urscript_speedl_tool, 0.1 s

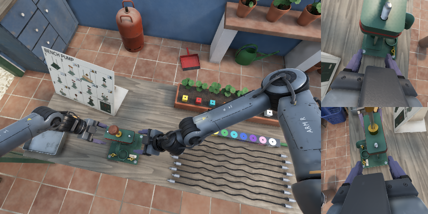R -94 700 103, -67 73 13, 19 1 98, 76. L -283 779 149, 60 79 -12, -19 0 -98, 68. Base. Camera 880, 0 93 36, 100 0 0

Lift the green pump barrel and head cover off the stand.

speedl(in_tool([0.155, 0.028, 0.157, -0.02, 0.14, 0.04]), a=5) # right
rq_move(48) # right
speedl(in_tool([0.003, -0.003, 0.010, 0.00, 0.00, 0.00]), a=5) # left
rq_move(71) # left
set_base([0.000, 0.000, 0.00])
